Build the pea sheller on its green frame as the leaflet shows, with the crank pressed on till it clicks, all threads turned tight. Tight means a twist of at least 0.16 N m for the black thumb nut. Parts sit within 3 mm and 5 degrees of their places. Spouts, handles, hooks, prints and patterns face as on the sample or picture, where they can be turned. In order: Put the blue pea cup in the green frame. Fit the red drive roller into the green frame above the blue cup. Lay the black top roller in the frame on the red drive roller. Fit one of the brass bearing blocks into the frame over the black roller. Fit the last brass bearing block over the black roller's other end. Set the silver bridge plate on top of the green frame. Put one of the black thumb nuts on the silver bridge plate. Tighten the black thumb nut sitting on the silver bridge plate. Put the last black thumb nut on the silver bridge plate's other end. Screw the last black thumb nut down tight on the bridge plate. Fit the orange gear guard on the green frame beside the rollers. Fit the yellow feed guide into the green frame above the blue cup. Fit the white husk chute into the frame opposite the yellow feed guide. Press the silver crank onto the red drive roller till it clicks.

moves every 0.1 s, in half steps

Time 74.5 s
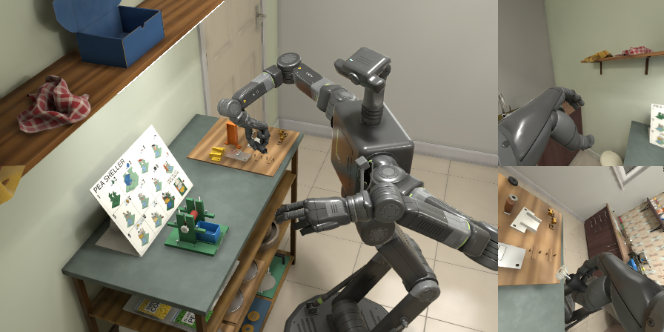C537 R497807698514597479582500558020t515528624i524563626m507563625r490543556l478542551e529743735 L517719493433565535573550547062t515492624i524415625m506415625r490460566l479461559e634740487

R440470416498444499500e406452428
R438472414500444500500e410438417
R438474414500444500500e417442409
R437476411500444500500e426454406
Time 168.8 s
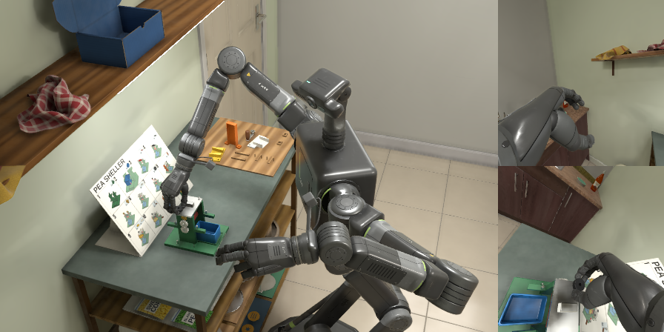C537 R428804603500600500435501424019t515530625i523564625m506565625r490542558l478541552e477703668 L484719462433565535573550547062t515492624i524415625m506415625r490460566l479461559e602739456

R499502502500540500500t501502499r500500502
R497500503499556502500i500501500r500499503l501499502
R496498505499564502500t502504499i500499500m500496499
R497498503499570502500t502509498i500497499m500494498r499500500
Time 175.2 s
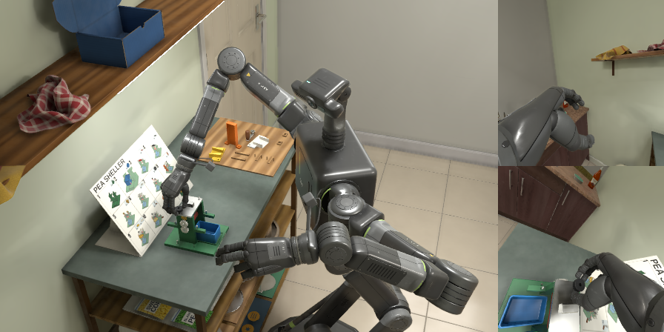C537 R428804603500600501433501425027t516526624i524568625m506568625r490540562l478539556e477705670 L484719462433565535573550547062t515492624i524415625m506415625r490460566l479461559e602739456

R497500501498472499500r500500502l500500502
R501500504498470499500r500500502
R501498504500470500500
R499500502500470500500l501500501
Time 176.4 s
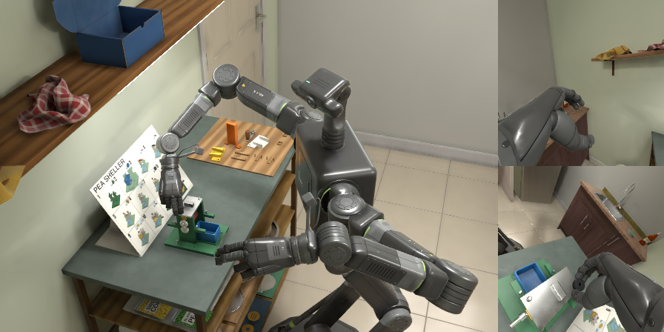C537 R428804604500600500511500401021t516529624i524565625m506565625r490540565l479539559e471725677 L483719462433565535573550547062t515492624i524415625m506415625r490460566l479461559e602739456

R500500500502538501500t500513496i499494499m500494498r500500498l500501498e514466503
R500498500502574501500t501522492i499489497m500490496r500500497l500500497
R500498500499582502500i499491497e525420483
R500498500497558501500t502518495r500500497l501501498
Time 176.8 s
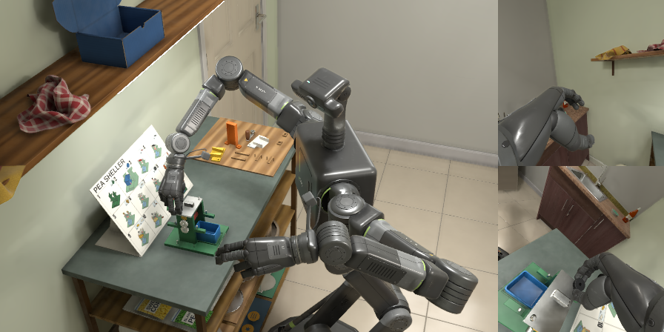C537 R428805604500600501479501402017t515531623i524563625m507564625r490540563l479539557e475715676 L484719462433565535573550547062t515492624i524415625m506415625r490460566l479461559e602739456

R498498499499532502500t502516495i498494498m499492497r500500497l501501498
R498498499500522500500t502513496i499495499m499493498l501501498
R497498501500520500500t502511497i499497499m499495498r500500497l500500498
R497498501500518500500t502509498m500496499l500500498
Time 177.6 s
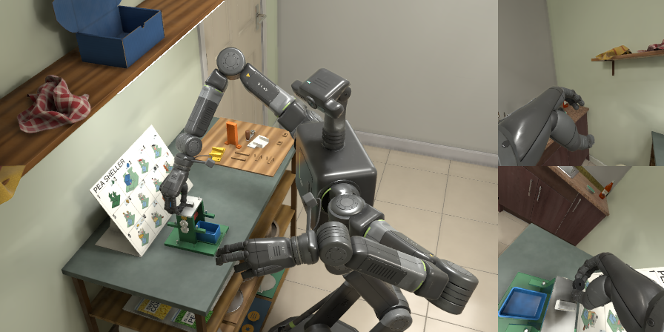C537 R428804604500600501445501416019t516530624i523564625m506565625r490541557l478541552e476703668 L484719462433565535573550547062t515492624i524415625m506415625r490460566l479461559e602739456

R499498502500520500500e502496501
R499500502500520500500e502498501
R497500501500520500500t501507498i500496499m500495498r500501500
R500500500501530498500t501510498i500495499m500494498r500501499e500528532
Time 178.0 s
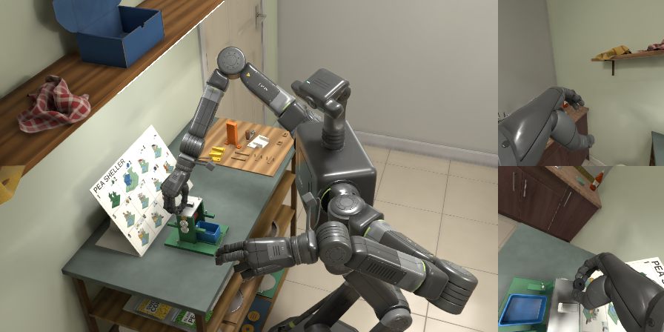C537 R428805603500600501434500425018t516531624i523564625m506565625r490542557l478541551e477703668 L483719462433565535573550547062t515492624i524415625m506415625r490460566l479461559e602739456

R499500502500546500500t501511497
R497498503497560501500
R497498503499564502500t503508498i499497499m500495498
R497498503500578500500t502507498i499497499m500496498
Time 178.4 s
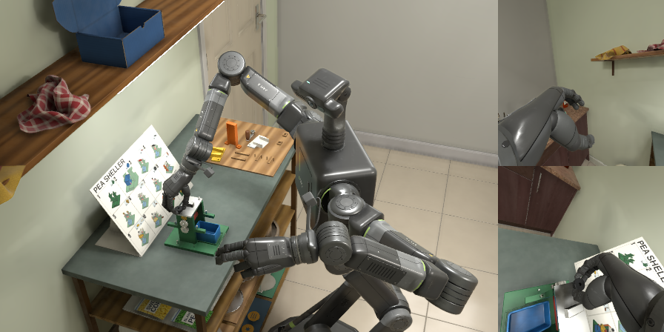C537 R428804603500600500412500452018t516531624i524563625m506565625r490543556l478541551e476712676 L484719462433565535573550547062t515492624i524415625m506415625r490460566l479461559e602739456

R496498501500592500500t501505499i499498500m500497499
R497498501499584502500t500502500i500499500m500499500
R497498503499562502500t499500500i501500500m500501500
R497500503500522500500t500500499i500501500m500501500
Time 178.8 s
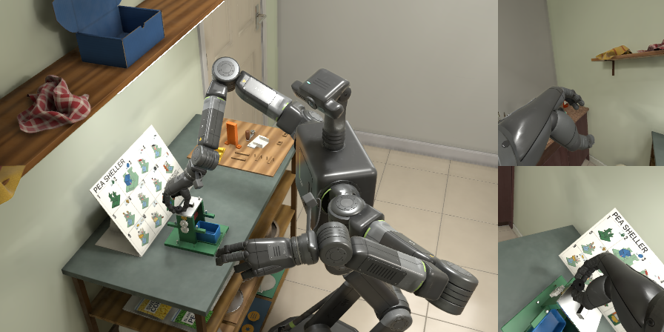C537 R428804603500600500400500502020t516530625i524564625m507566625r490543556l478541551e470713668 L484719462433565535573550547062t515492624i524415625m506415625r490460566l479461559e602739456

R497500503500486500500t500499500i500502500m500502500
R499500504501446498500t501499500i500503500m500502500
R501500504501416498500
R499500504500412500500
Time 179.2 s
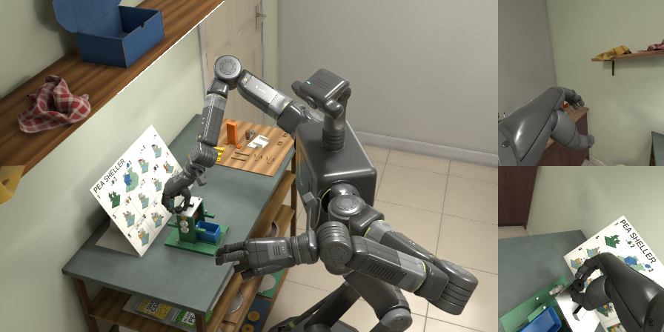C537 R428804603500600501403501475024t517528624i524566625m507568625r490543556l478541551e473713673 L484719462433565535573550547062t515492624i524415625m506415625r490460566l479461559e602739456

R499500502498424499500t499500499
R500500500498432499500
R502500501499438497500t499499500r500500503l500499501
R499498502500448500500i500501500r500499504l501498506e505450455
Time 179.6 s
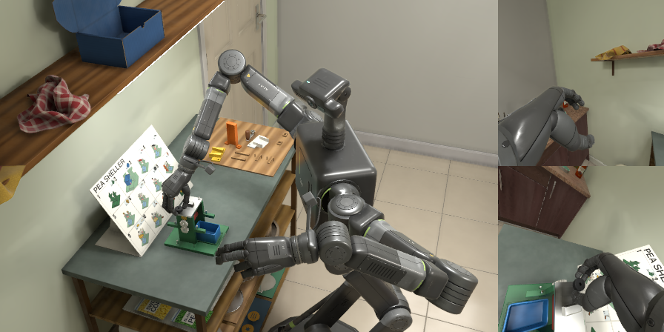C537 R428805604501600500423501436025t516528624i524567625m507568625r490543556l478541551e477708673 L484719462433565535573550547062t515492624i524415625m506415625r490460566l479461559e602739456

R494496500499462502500t499498501
R496498499499470502500r500497504
R499500502500472500500r500498504l500500502
R500500506500472500500l500500502
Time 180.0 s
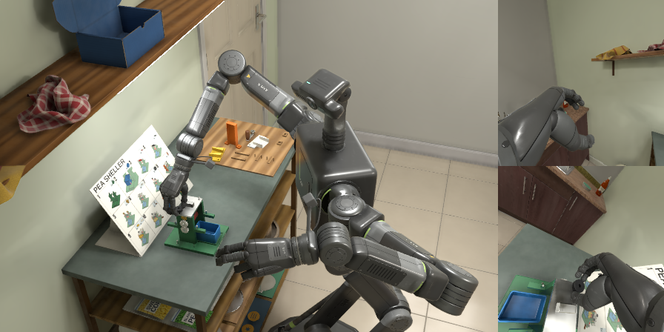C537 R428804603500600501443500418027t515526625i524568625m507568625r490540562l479539557e477712676 L484719462433565535573550547062t515492624i524415625m506415625r490460566l479461559e602739456

R499500504500470500500r500500502
R499500502500470500500r500500502
R500500500500472500500l500500501
R499500502500464500500
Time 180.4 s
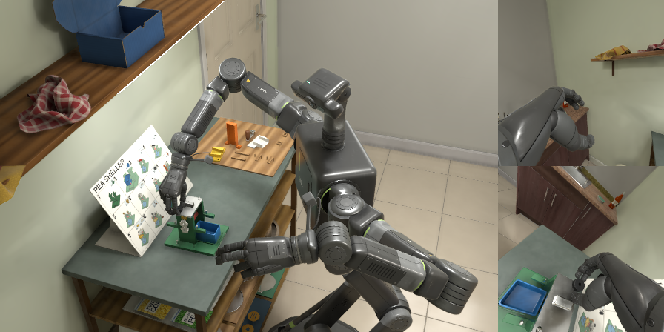C537 R428804604500600501459501409027t515525625i524568625m507568625r490540565l479539559e476723683 L484719462433565535573550547062t515492624i524415625m506415625r490460566l479461559e602739456

R499500502500446500500r500501501e486532497
R499500504499432497500t500502500i499499500e479508476
R498498499498432499500m500499500e474488459
R498500499498444499500t501513497i499494499m499494498r500500499l501500499e477486461
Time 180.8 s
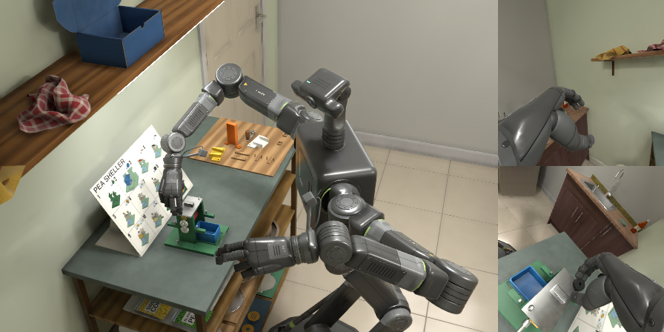C537 R428804604500600501499501400026t515527625i523567625m507568625r491540566l478539559e473726680 L484719462433565535573550547062t515492624i524415625m506415625r490460566l479461559e602739456

R499498497499464502500t500503500i500497500m500497500r499500500l501500500
R500500500500482500500t500508498i500497499m500497499
Rt500518494i499493498m500494498r500500497l500500498
R499500502t501521493i499492498m500493497
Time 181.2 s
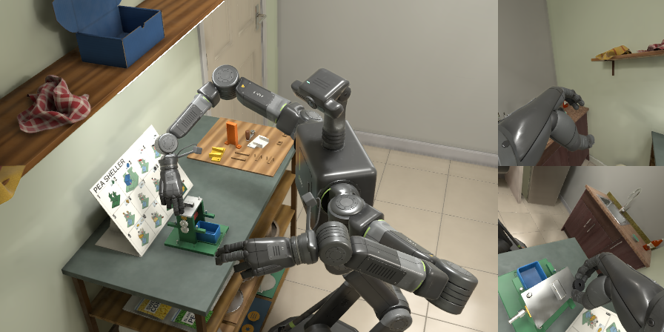C537 R428804603500600500516500401019t516530624i523564625m506564625r490540566l479539559e471725676 L483719462433565535573550547062t515492624i524415625m506415625r490460566l479461559e602739456

Rt501519494m500492497l501500497
R500498500500504500500t500516495m500493497r500500497l501501498
R500498500500518500500t500514496i499494498m499494498l501501498
R500500500500538500500t500512497i499496499m499495499r500500497l500500498
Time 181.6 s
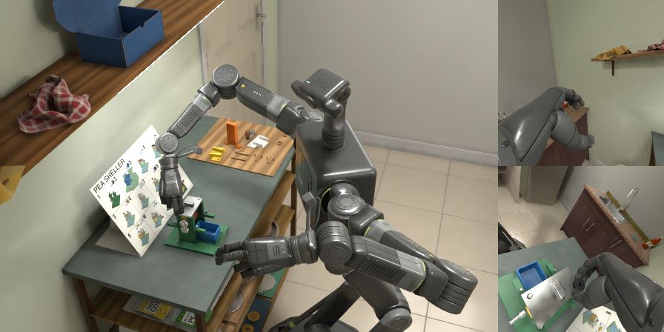C537 R428804604500600500512500401017t516531624i523563625m506564624r490540561l479540555e471725677 L483719462433565535573550547062t515492624i524415625m506415625r490460566l479461559e602739456

R498500499500566500500t500510497i500497499m500496499r500500497l500500498e524444504
R498500499501582503500t500509497i500498499m500497499l500500498
R498498499499568502500t500507498i500499499m500498499r500501498l500501498
R497498501500540500500t500506499i500499500
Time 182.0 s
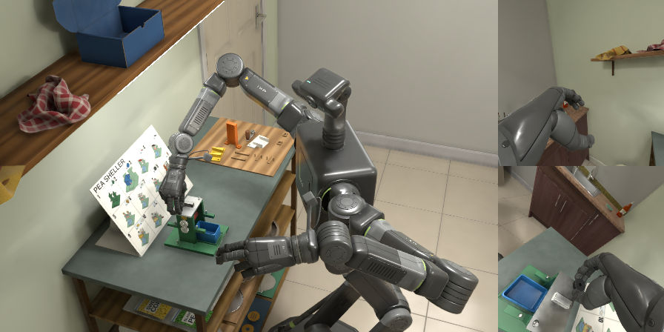C537 R428804603500600500467500406018t515530624i524563625m506565625r491540558l479540553e475712675 L484719462433565535573550547062t515492624i524415625m506415625r490460566l479461559e602739456

R496500501500524500500t502508498i499498500m500496499l500501499
R496500501500518500500t503512497i499496499m500495498r499501499l500501499
R497500501500518500500t502511497
R497500501500518500500i500497499
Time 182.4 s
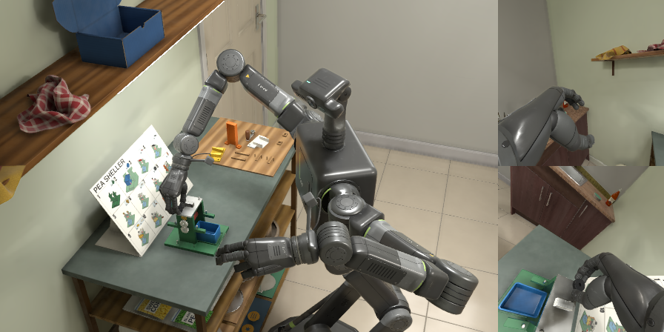C537 R428804603500600500454500411018t516530624i523563625m506564625r490541557l478542552e476707671 L484719462433565535573550547062t515492624i524415625m506415625r490460566l479461559e602739456

R497500503502520501500t501509498m500496499r500501499l500500499e503476478
R497500503500520500500e504486489
R497500503500518500500r500501499e504492495
R499500504500518500500t501508498i499498500m499496499e503496499
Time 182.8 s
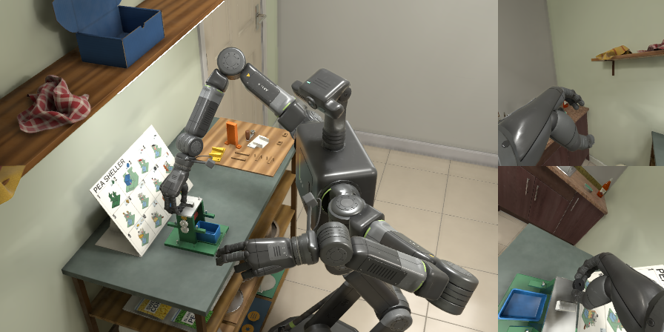C537 R428804603500600500442500418018t516530624i524563625m507564625r490542556l478542551e477703668 L484719462433565535573550547062t515492624i524415625m506415625r490460566l479461559e602739456

R499500502500518500500t501507498m499497499e501496498
R497500501500520500500t500505499i499498500m500498499r500500501l501500501e500498500
R500502500501526498500t500503499i500499499r500499502l501499502
R499502502501542498500m500499500r500499503l501499503
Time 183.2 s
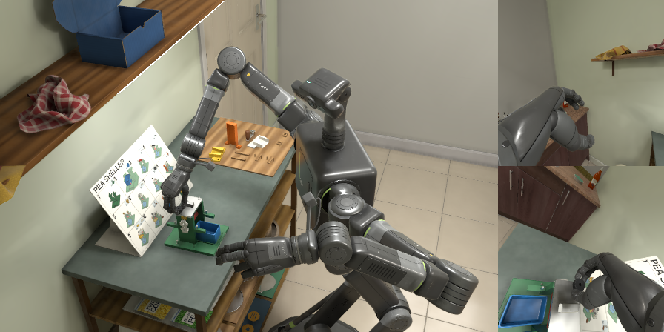C537 R428804603500600501434500425019t516530624i523563625m506565625r490542556l478542551e477703669 L484719462433565535573550547062t515492624i524415625m506415625r490460566l479461559e602739456

R497500503500556500500t501503500r500499503l500499503
R494498504499564502500t502506499i500498500m500496499
R497498503499574502500t502510497i499495499m500493497
R497500501499588502500t501511497r500501498l500501498
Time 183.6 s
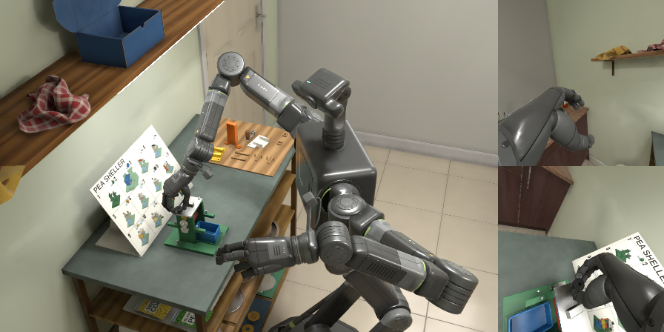C537 R428804603500600501411501454019t516530625i524564625m507565625r490541560l478540554e475713675 L484719462433565535573550547062t515492624i524415625m506415625r490460566l479461559e602739456

R497500501499588502500t500505499i499498499m500497499r500500499l500500499
R497500503500570500500t500499501i500501500m500501501r500500501l500500501
Rt500499500i500502500m500502500r500499501l500499501
R497500503500496500500t500498500i500502500m500502500
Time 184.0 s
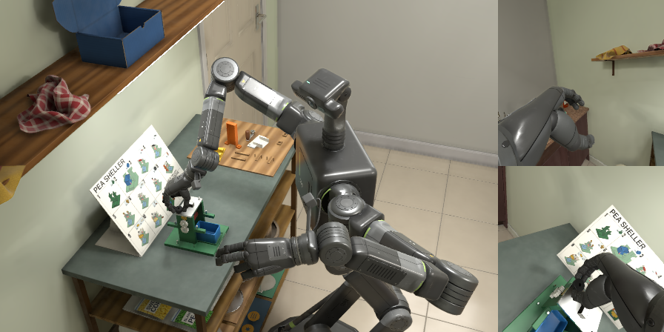C537 R428804603500600500400500504020t516529625i524564625m507565625r490541560l478541554e470713667 L484719462433565535573550547062t515492624i524415625m506415625r490460566l479461559e602739456

R499500504500456500500t500498500i500503500m500503500
R499500504500422500500m500502500
R499500504500412500500t500499500i501500500
R499500502500420500500i500499500
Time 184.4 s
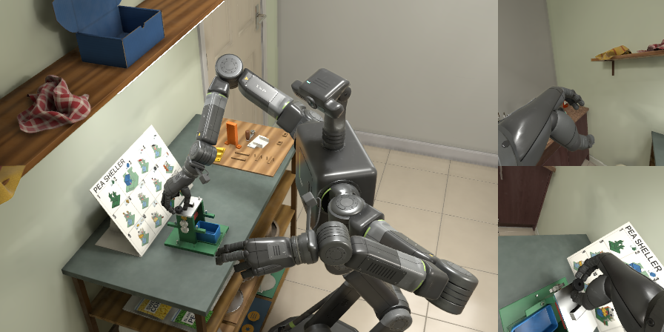C537 R428805604500600501404500471025t516527625i524567625m507568625r490541560l478540554e474713674 L484719462433565535573550547062t515492624i524415625m506415625r490460566l479461559e602739456

R500500500499432497500t500498499i500500501r500500502l501500502
R503500499499436497500t499499499i500501500r500500503l501499502
R500498500498444499500t499499500r500500502l501499502e507450460
R496496501499458502500r500500502l500500502
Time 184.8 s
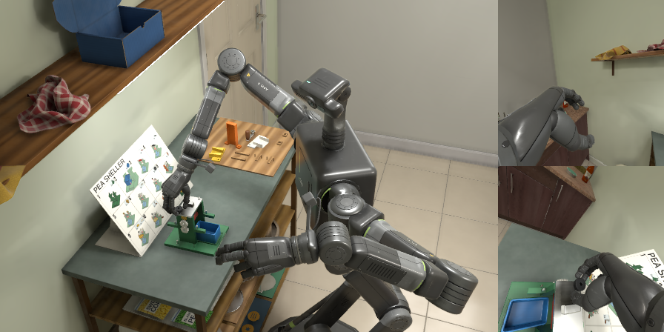C537 R429805603501600501431501428027t516526624i524567625m507568625r490541562l479539556e477706671 L484719462433565535573550547062t515492624i524415625m506415625r490460566l479461559e602739456

R493498502499468502500r500500502l500500502
R499500502500472500500r500500502
R500502506500472500500r500500502l500500502
R499500504500472500500
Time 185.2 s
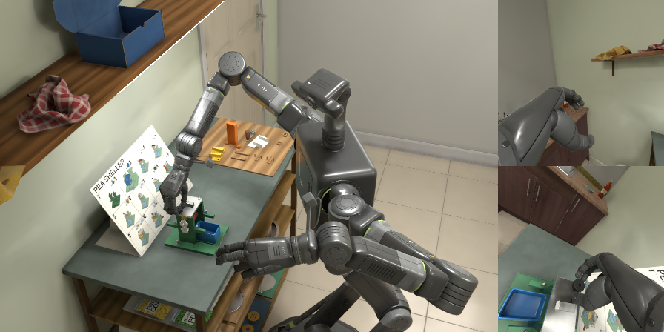C537 R428804603500600501446500416027t515525625i524567625m507568625r490541564l478539558e477714678 L484719462433565535573550547062t515492624i524415625m506415625r490460566l479461559e602739456

R499500502500470500500r500500502l501500501
R500498500500470500500
R500498500500468500500
R499500502500452500500e491532503
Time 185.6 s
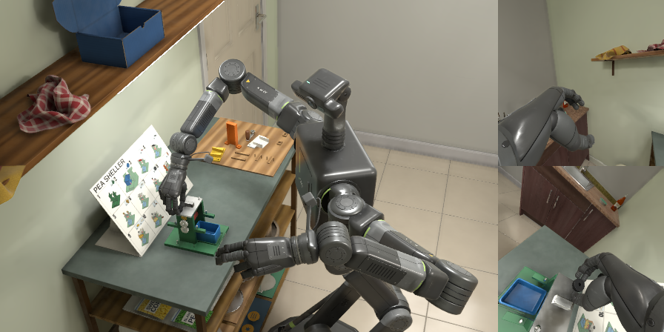C537 R428804603500600501462501408027t515525625i524567625m507568625r490541566l479539559e476724684 L484719462433565535573550547062t515492624i524415625m506415625r490460566l479461559e602739456

R499502504500436500500e479516480
R497500501498430499500t500504500i500497501m500496501e474496464
R498498499498440499500t500509498i499498500m499497499r500500499e475488460
R498498499498464499500t500502500i499500500m500499500r500499500
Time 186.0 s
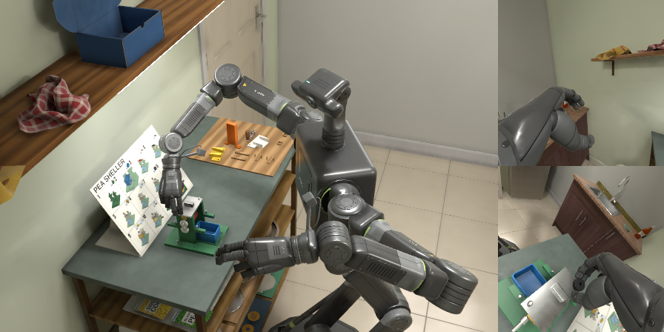C537 R428804604500600500506500400022t515529624i524566625m507566625r490541566l479539559e472725678 L483719462433565535573550547062t515492624i524415625m506415625r490460566l479461559e602739456

R500498500500498500500t500504499i500498499m500498499e498484489
R500500500500534500500t500511497i500494499m500494499r500500498l500500498e512470502
R500498500502570501500t501520494i499490498m499490497r500500497l500500497
R500498500500582500500t502523492i498490497m499490496r500500497
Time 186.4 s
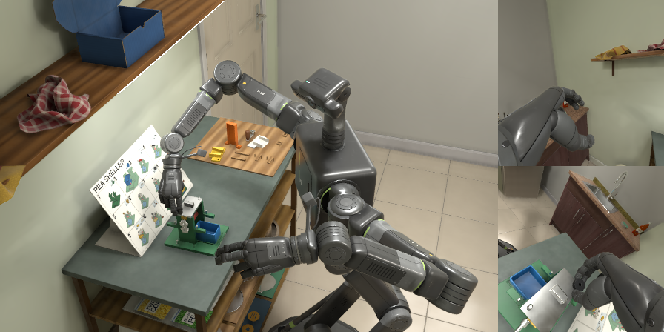C537 R428805604500600501489501401018t515530624i524563625m506564625r490540564l479539558e473720677 L483719462433565535573550547062t515492624i524415625m506415625r490460566l479461559e602739456

R500498500499562502500t502519494i499492498m499491497r500500497l501500497
R497498501499536502500t502516495i499493498m500492497r500500497
R497498501500522500500t502512497i499495499m500494498r500500497l501501498
R497498501500518500500t502509497i499497499m500496498r500500497l500500498
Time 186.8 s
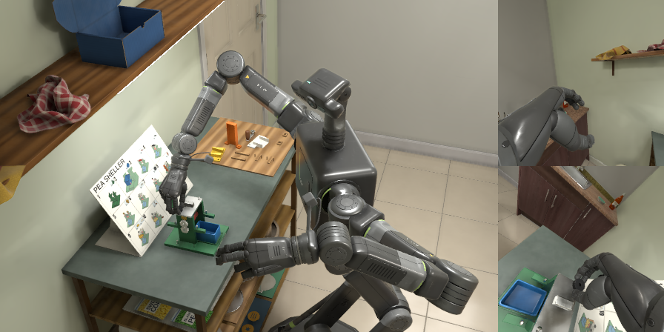C537 R428804603500600500458500409017t515531624i524562625m506564625r491540561l479540555e476709673 L484719462433565535573550547062t515492624i524415625m506415625r490460566l479461559e602739456

R497498501500518500500t501507498i500498499m500497499l500500498
R497500501500518500500t501505499i500499500r499501498l500501498
R499500504502518501500t501505499m500498499l500501499e502476475
R499500502502518501500r499502500l500501500e503484486
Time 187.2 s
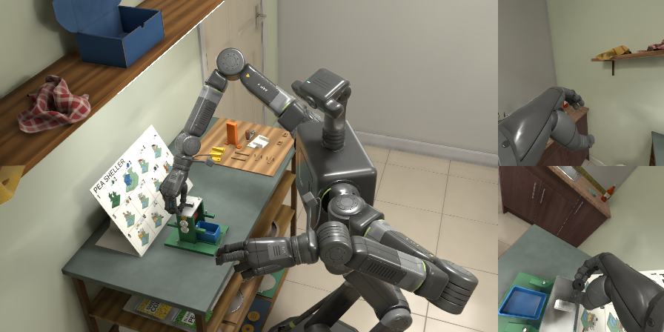C537 R428804603500600500447500415019t515530624i524563625m506564625r490540558l479541552e476704668 L484719462433565535573550547062t515492624i524415625m506415625r490460566l479461559e602739456

R499500504500520500500t501504499l500500501e502492494
R499500502498520499500r500501501e503496499
R499500502500520500500t500503499i500499499r500500502l500499502e502498501
R499500502500518500500
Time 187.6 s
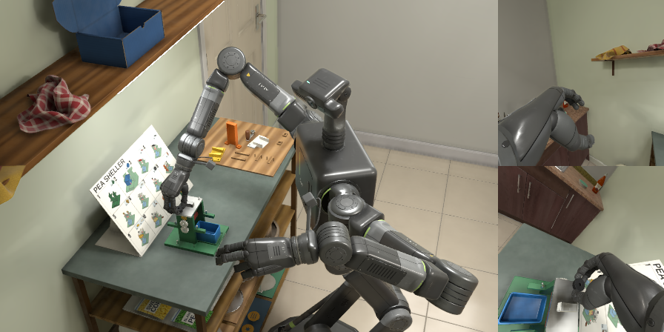C537 R428805603500600500437500422019t515530624i524563625m506565625r490541559l478540554e477703668 L484719462433565535573550547062t515492624i524415625m506415625r490460566l479461559e602739456

R499500502501528498500t501505499i500498499
R499500502501544498500t502508498i499497499m500495498r500500499l501501499
R497498503500558500500t502509498i499496499r500501498l501501498
R497498503499564502500t503511497i499495499m500494498r500501497
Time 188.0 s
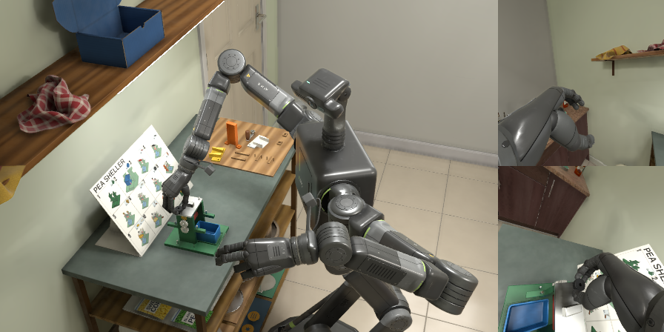C537 R428805603501600501422501437019t515530624i524563625m506565625r490541560l478541554e476710674 L483719462433565535573550547062t515492624i524415625m506415625r490460566l479461559e602739456

R497498503499576502500t502508498i499496499l500501498
R497498501499592502500m500495499
R497498501499586502500t500503499i500498499m500498499
R497498501500566500500t499500500i500501500m500501500r500500501l500499501
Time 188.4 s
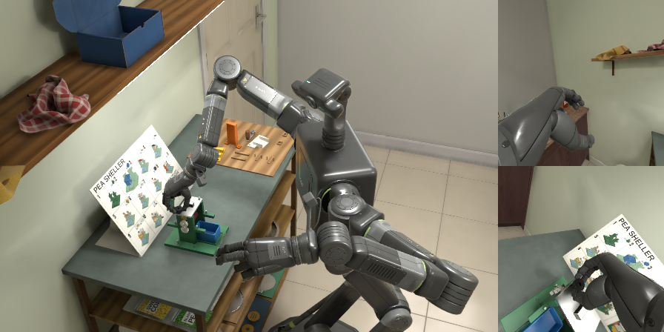C537 R428804603500600500400500492019t516530624i523563625m507564625r490542557l478542552e471713670 L484719462433565535573550547062t515492624i524415625m506415625r490460566l479461559e602739456

R497498503500526500500t500499500
R499498504500490500500t501499500i500502500m500502500
R499500504500448500500t501499500i500502500m500502500
R499500504501418498500m500501500
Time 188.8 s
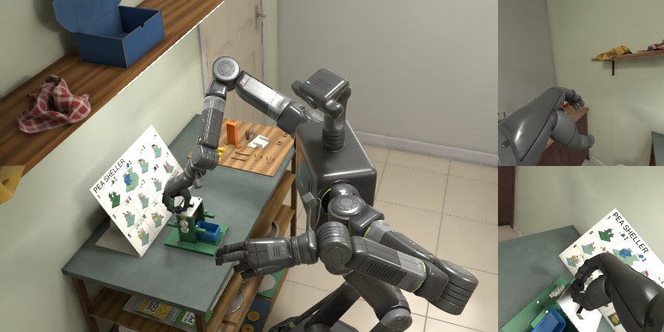C537 R428804603500600500400500498023t516528624i524565625m507566625r490542558l478541553e471713670 L484719462433565535573550547062t515492624i524415625m506415625r490460566l479461559e602739456

R499500504500412500500
R499500504500420500500
R502502501499430497500
R502500501499436497500r500500501l501500501e510448465
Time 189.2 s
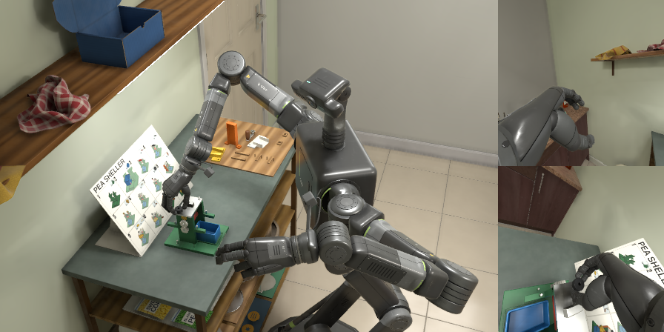C537 R428805604501600501420501441024t516527624i524567625m507567625r490542558l478541553e476710675 L484719462433565535573550547062t515492624i524415625m506415625r490460566l479461559e602739456

R500498500498450499500e505454461
R496496499499462502500
R496498499499470502500
R499500504500470500500t499499500i500501500m500501500r500500502l500500502
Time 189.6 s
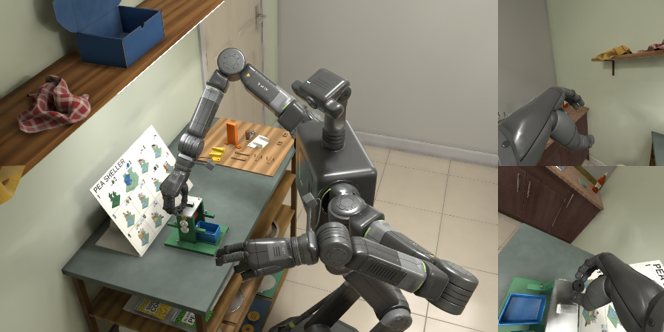C537 R428804603500600501440501420025t516527624i524566625m507567625r490542559l479541554e476708673 L484719461433565535573550547062t515492624i524415625m506415625r490460566l479461559e602739456

R498500506500470500500
R499500504500470500500
R499500502500470500500r500499502l500499502
R500500500500470500500r500500502l501499503
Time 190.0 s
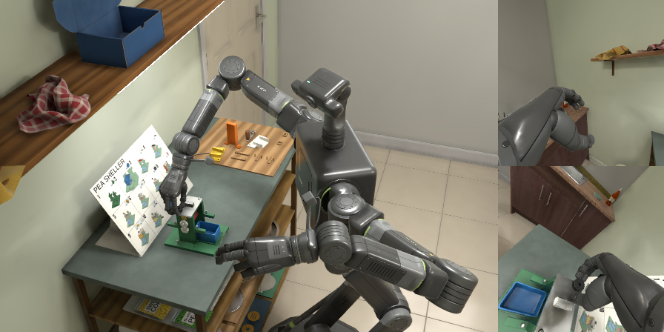C537 R428804604500600501457501410026t515526624i524567625m507568625r490542562l478540556e476721682 L483719462433565535573550547062t515492624i524415625m506415625r490460566l479461559e602739456

R499500502500462500500t500499500r500500502l501499503
R499500502500446500500r500500502l500500502e487528496
R499500504500432500500t500501500m500499500r500498503e478502471
R498498499498432499500i500501500m499500500l500500501e474490459
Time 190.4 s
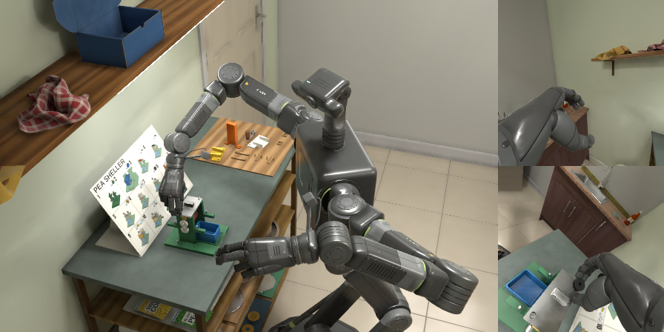C537 R428804604500600501489501401026t515526624i524567625m507568625r490541565l478539559e474726682 L484719462433565535573550547062t515492624i524415625m506415625r490460566l479461559e602739456

R499498497498446499500t501513497i499495499m500495498r500499500l501500499e477492463
R500500500498476499500t502526491i499488497m499488495r500500497l501500498
R499500502500512500500t504537483i498482494m499482492e504478495
R500498500500552500500t503532486i498487496m499487495r500500497l500500497
